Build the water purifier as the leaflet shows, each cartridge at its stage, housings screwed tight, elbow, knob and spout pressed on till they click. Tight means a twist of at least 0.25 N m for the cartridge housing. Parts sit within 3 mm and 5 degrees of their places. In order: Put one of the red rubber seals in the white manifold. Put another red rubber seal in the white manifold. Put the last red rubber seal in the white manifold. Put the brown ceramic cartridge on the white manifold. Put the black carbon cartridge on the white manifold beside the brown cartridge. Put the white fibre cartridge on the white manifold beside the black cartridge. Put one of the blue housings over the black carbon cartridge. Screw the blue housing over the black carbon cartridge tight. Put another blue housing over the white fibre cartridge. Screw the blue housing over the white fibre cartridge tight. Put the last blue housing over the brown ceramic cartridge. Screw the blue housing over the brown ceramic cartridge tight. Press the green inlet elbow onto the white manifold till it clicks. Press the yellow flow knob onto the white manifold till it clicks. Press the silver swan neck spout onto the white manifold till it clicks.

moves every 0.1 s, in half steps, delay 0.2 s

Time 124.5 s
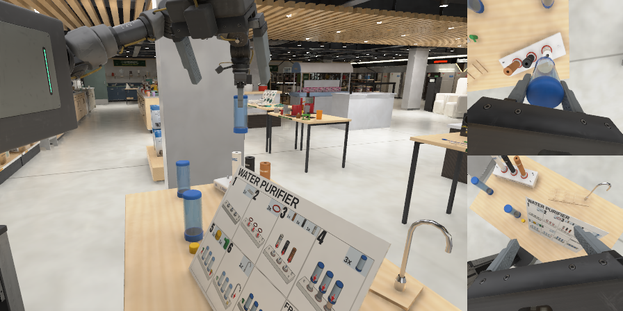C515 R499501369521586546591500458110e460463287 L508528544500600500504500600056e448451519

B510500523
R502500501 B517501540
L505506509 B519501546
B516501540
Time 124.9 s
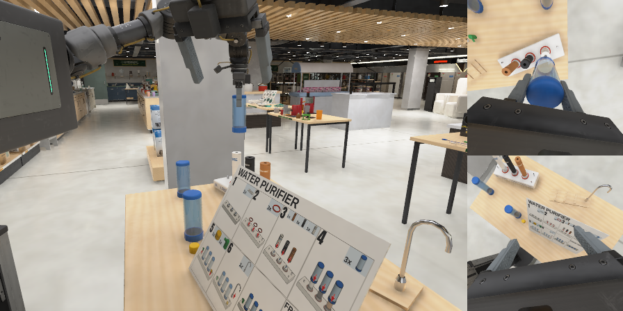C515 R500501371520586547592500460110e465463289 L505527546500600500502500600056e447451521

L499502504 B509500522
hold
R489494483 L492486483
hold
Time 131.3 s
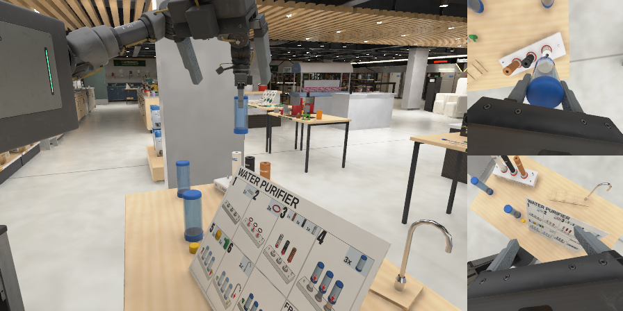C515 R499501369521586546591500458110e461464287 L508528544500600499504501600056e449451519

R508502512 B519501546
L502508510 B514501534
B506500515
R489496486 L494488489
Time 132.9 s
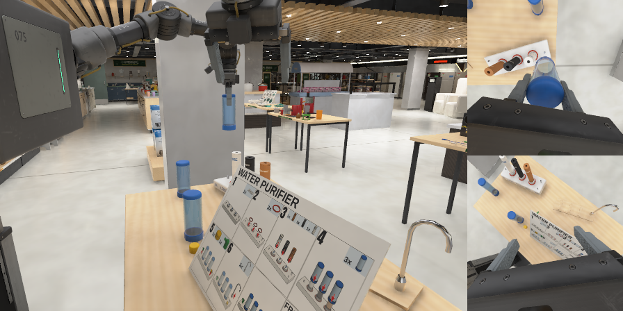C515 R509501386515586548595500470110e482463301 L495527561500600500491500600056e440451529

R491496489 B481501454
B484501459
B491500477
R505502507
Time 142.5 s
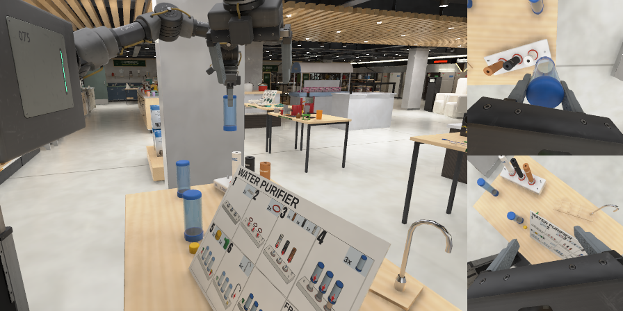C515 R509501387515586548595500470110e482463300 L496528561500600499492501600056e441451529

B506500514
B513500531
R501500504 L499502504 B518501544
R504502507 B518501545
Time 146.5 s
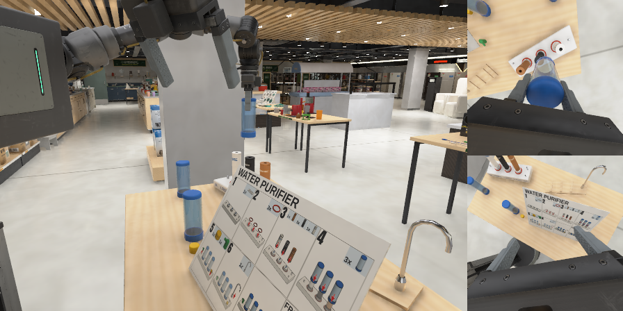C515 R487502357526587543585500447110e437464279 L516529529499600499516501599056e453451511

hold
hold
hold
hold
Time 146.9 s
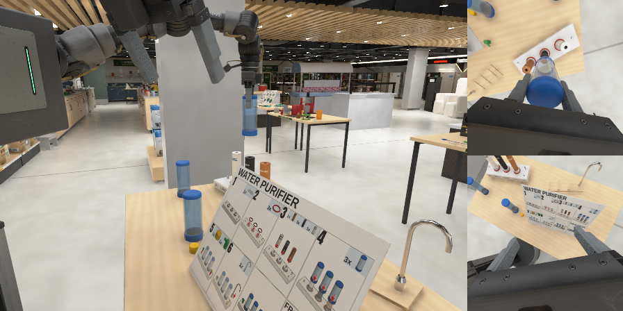C515 R483501354528586542584500446110e435463278 L516527526500600500518500598056e455450510

R491498492
hold
hold
hold
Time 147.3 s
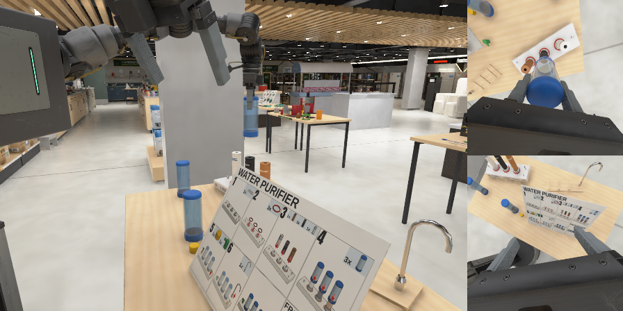C515 R484501354527586542584500446110e435463278 L516528526500600500518500598056e455451510

hold
B504500508
B511500524
R500500500 L499498502 B517501541
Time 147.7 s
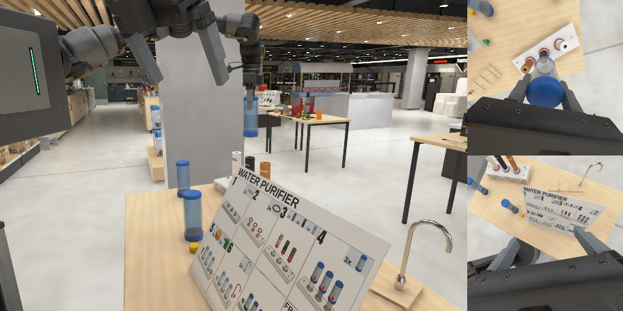C515 R484501355527586542584500446110e435463278 L517528526500600499518501598056e455451510

R507502507 B519501546
B516501538
B508500519
hold
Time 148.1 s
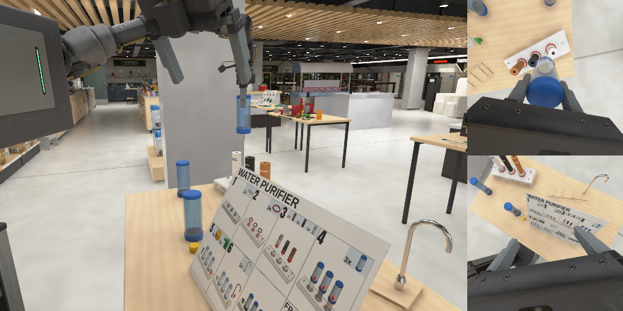C515 R493501366523586545589500454110e453464286 L509527540500600500508500600056e450450518

R485494483 L490484484
hold
hold
hold
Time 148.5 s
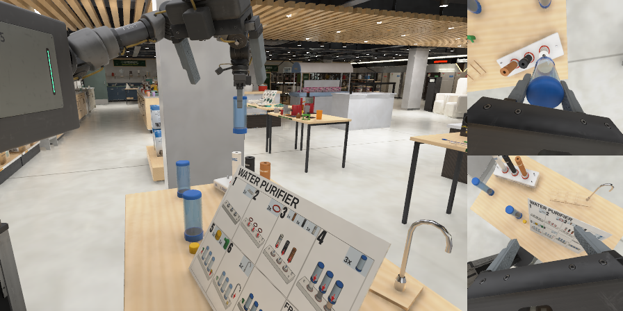C515 R496501372521586545591500458110e459463289 L506528546500600499505501600056e447451521

hold
hold
hold
hold
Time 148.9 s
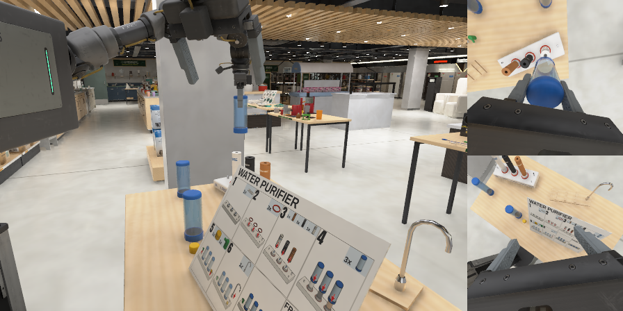C515 R497501372521586545590500457110e458464289 L507528546500600499505501600056e448450521

hold
B502500504
B507500517
B514500535
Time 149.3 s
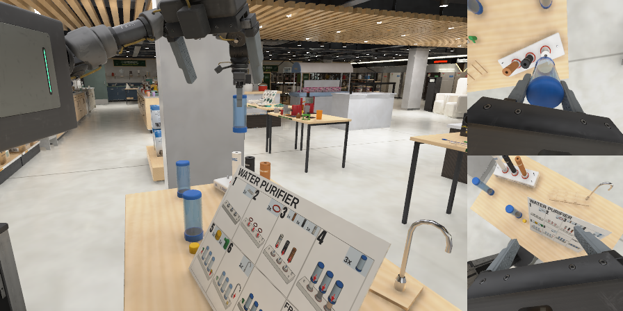C515 R496501370522586546590500457110e458463289 L507527545500600500505500600056e448450521

R503500505 L499502504 B519501545
B518501543
L500502506 B512500529
R496500499 L499498499
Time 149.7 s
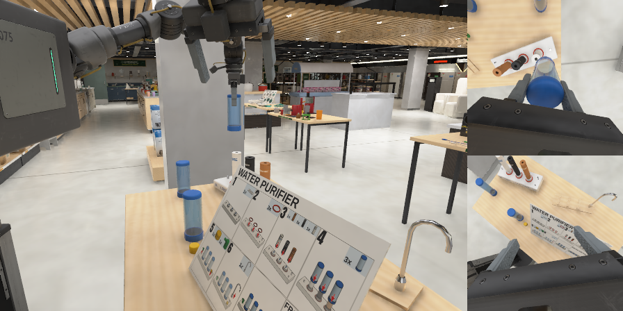C515 R503501382518586547594500465110e472463297 L499527556500600500497500600056e443450528

R490496487 L496490490
R490496484
hold
hold
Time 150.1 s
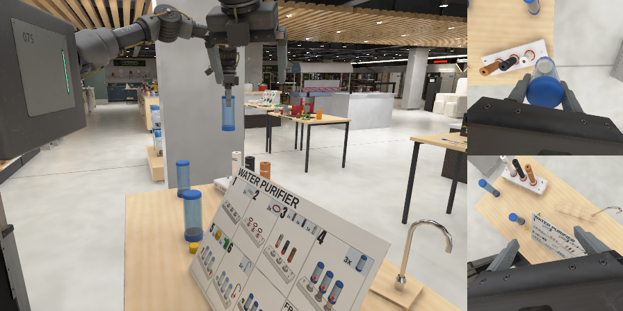C515 R508501391515587548595500470110e481463304 L494528565500600499491501600056e439451532

hold
hold
hold
hold
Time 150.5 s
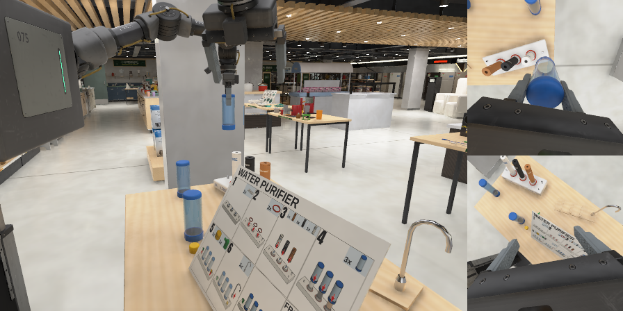C515 R507501390515586548595500470110e480464303 L495528564500600500492500600056e439450532

hold
hold
B496500490
B489500474
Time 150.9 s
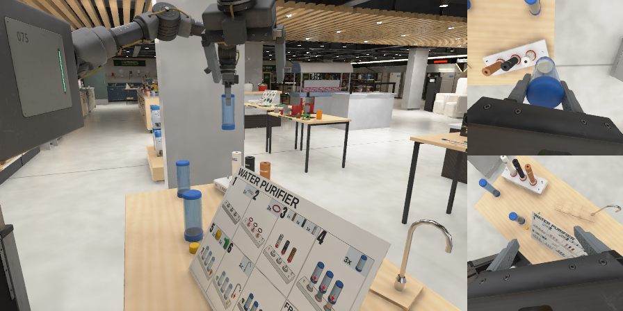C515 R507501389516586548595500470110e480463303 L494527563500600500492500600056e439450532

R496498496 L499496496 B482501458
B481501453
B485501462
B492500481
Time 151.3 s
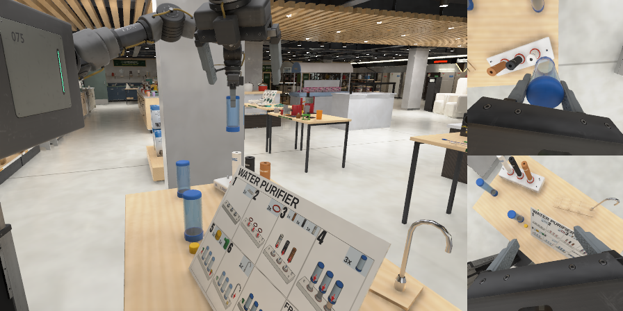C515 R503501382518587546593500464110e470463296 L501529557500600499498501600056e443451527

R507504511 L503508510
hold
hold
L498496499
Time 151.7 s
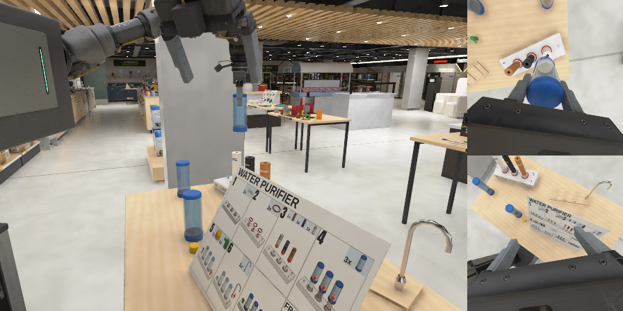C515 R495501369522586546590500457110e458464288 L507526543500600500505500600056e448450521

hold
hold
hold
R504500505
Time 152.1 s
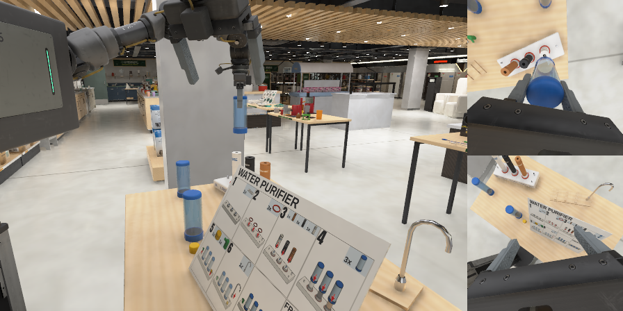C515 R496501372522586545590500457110e459464289 L507528546500600499505501600056e448451521

hold
hold
B502500505
B508500519
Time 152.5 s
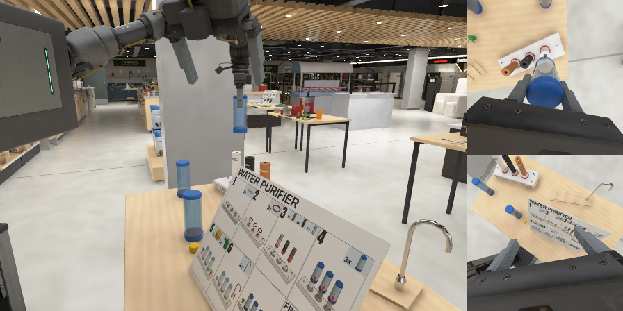C515 R497501372521586545590500457110e458463289 L507528546500600500505501600056e448450521

B515500536
R507504508 L504504508 B519501546
B517501542
B511500527
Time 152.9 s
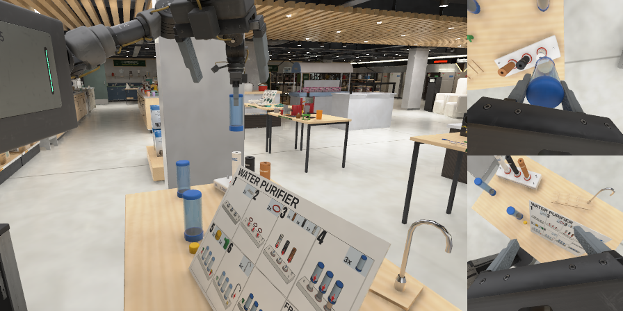C515 R500500377520586547592500462110e467463294 L502526551500600500500500600056e445450525

hold
R487492484 L493486484
R490494482 L495486483
hold
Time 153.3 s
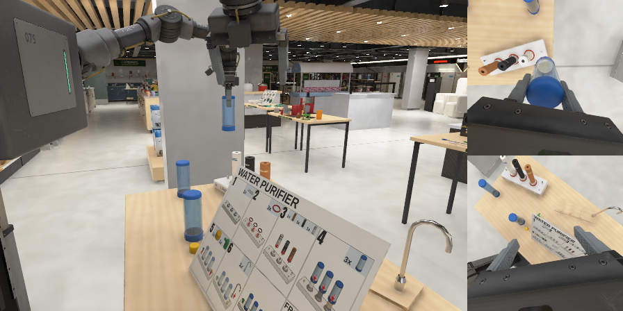C515 R508502392515587547595500470110e481464304 L494529567500600499491501600056e438451532

hold
hold
hold
hold
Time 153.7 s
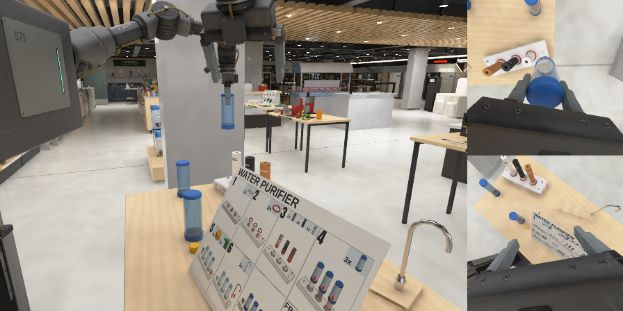C515 R507501389515586548595500470110e480464303 L494527563500600500492500600056e439450532

hold
hold
B499500498
B495500487
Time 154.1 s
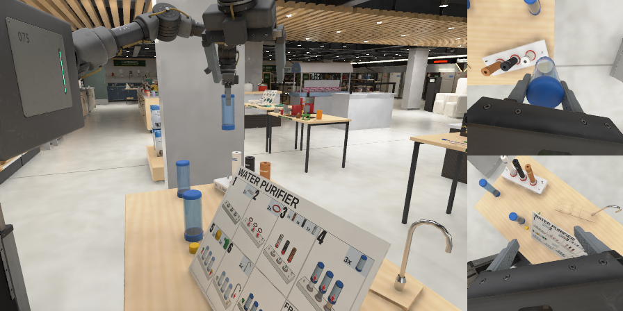C515 R507501390515586548595500470110e480463303 L494527564500600500492500600056e439450532

B488500470
R494498494 L497496494 B482501456
L495490487 B481501454
B486500467
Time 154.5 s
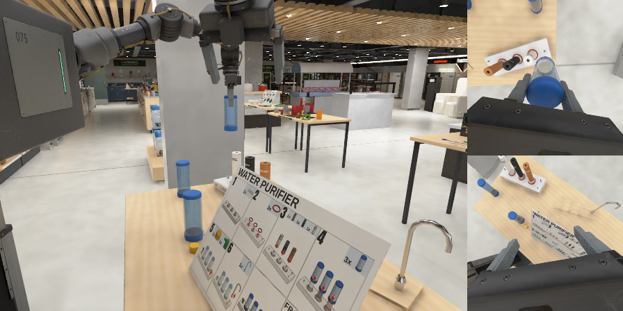C515 R505501386517587547594500466110e474463299 L499529560500600499495501600056e441451529

B494500486
R509502512 L503508512
L507512518
hold
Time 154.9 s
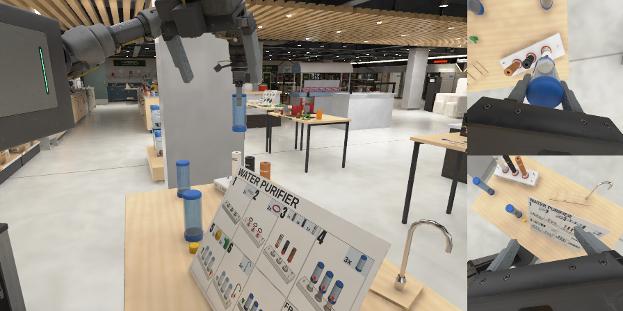C515 R495501368522586546590500457110e458464288 L506526543500600501505499600056e448450520

R495498496
hold
hold
hold
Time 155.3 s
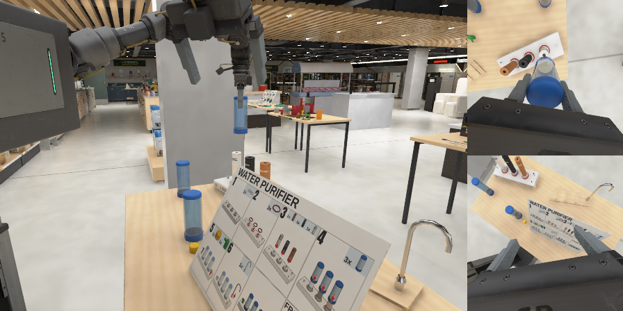C515 R497501372521587545591500458110e459463289 L507528547500600499504501600056e448451521

hold
hold
hold
B503500507
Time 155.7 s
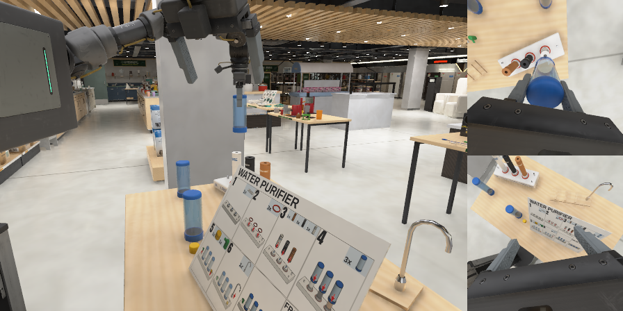C515 R496501371522586546591500457110e459463289 L507527546500600500505500600056e448450521

B510500523
R502500501 B516501540
L504506508 B519501547
B516501539
